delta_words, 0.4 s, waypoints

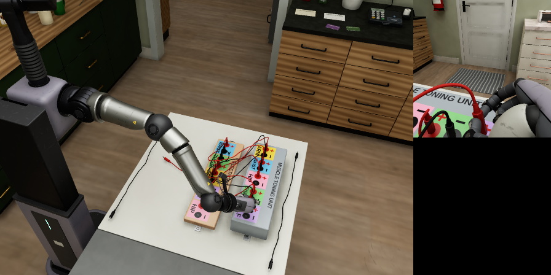R 165 1059 778, 29 67 69, 92 1 -39, 0, tips 18 30 90, 15 47 91, 6 38 52, -8 36 47. Base. Camera 1185, 0 69 72, 100 -1 0

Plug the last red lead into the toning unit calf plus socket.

R down 1 near 1 tipaway 0 open 1t498509495i503489493m500500499r500501499 B500500500
